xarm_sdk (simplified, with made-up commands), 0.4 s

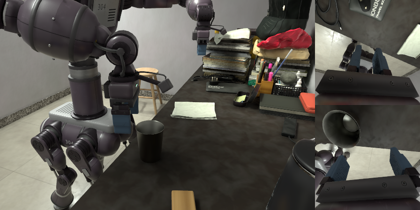R 555 -496 900, 1 0 -100, 29 -96 0, 94. L 590 191 937, 0 0 -100, 30 -95 0, 28. Camera 823 -960 1172, -34 85 -41, 93 37 0
right.set_servo_cartesian([554.8, -496.2, 899.8, 179.8, -0.6, 16.8])
right.set_gripper_position(850)
left.set_servo_cartesian([589.8, 191.4, 937.5, 179.9, -0.3, 17.5])
left.set_gripper_position(255)

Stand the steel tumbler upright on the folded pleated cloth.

right.set_servo_cartesian([576.6, -446.0, 884.7, 179.8, -0.6, 16.8])
left.set_servo_cartesian([590.1, 191.2, 937.2, 179.9, -0.2, 17.5])
